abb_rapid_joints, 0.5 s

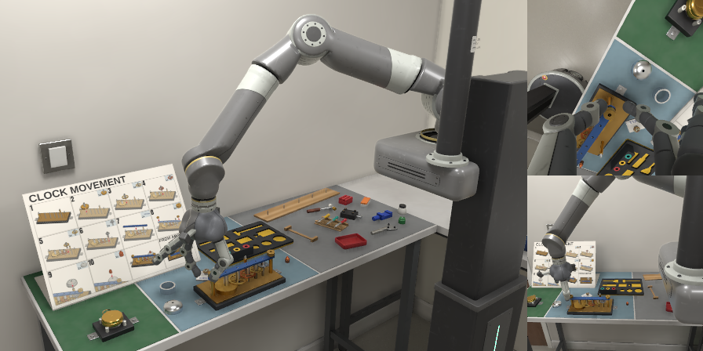R joints -55 63 23 82 -47 47 50, 285 594 959, 3 1 -100, 86 51 3, 26, tips 0 -26 176, 30 125 157, 0 23 178, -30 124 157. Torso joints 981. Camera -691 1082 1599, 78 -53 -34, -56 -83 0
MoveAbsJ [-54.7,63.3,22.9,81.7,-46.8,47.4,49.5], vmax, fine, tool0;
g_MoveTo 25.9;
Set_thumb [0.0,-25.7,175.7];
Set_index [30.3,124.8,156.6];
Set_middle [0.0,23.4,177.7];
Set_ring [-30.3,124.1,157.3];
Set_torso [981.5];

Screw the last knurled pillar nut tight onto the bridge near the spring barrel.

MoveAbsJ [-54.9,62.7,22.7,82.9,-46.8,46.4,50.6], vmax, fine, tool0;
g_MoveTo 26.9;
Set_thumb [0.0,-26.8,175.4];
Set_index [30.3,124.9,156.6];
Set_middle [0.0,23.5,177.6];
Set_ring [-30.3,124.1,157.2];
